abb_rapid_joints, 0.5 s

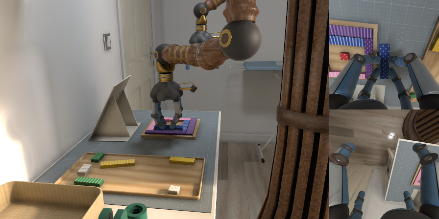R joints 44 78 -122 95 73 -60 -31, 635 -238 248, 0 0 -100, 0 100 0, 195, tips 0 -110 179, 109 0 179, 0 109 179, -109 0 179. L joints -38 -20 26 105 9 -87 10, 398 241 82, -1 0 -100, -100 5 1, 34, tips 0 27 178, 27 -1 178, 1 -27 178, -28 1 178. Torso joints 689. Base. Camera -464 1013 490, 72 -63 -29, -67 -74 -4
T_ROB_R: MoveAbsJ [44.3,77.8,-122.0,94.8,72.8,-60.1,-31.3], vmax, fine, tool0;
T_ROB_R: g_MoveTo 195.4;
T_ROB_R: Set_thumb [0.0,-109.6,178.9];
T_ROB_R: Set_index [109.4,0.0,179.0];
T_ROB_R: Set_middle [0.0,109.4,179.0];
T_ROB_R: Set_ring [-109.4,0.0,179.0];
T_ROB_L: MoveAbsJ [-38.2,-20.1,25.7,104.7,8.5,-87.2,10.3], vmax, fine, tool0;
T_ROB_L: g_MoveTo 33.9;
T_ROB_L: Set_thumb [0.0,26.6,178.0];
T_ROB_L: Set_index [26.9,-0.7,178.4];
T_ROB_L: Set_middle [1.2,-26.9,178.2];
T_ROB_L: Set_ring [-27.9,1.3,178.4];
Set_torso [689.0];
Set_base [0.0,0.0,0.0];

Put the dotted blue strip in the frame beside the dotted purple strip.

T_ROB_R: MoveAbsJ [44.4,77.8,-122.0,95.1,72.7,-60.1,-31.1], vmax, fine, tool0;
T_ROB_L: MoveAbsJ [-40.1,-9.0,27.0,94.3,4.1,-86.9,5.5], vmax, fine, tool0;
T_ROB_L: g_MoveTo 19.3;
T_ROB_L: Set_thumb [0.0,25.2,178.0];
T_ROB_L: Set_index [24.2,0.4,177.4];
T_ROB_L: Set_middle [-0.3,-23.5,176.7];
T_ROB_L: Set_ring [-24.5,-0.4,177.4];
Set_base [0.1,-0.2,0.0];
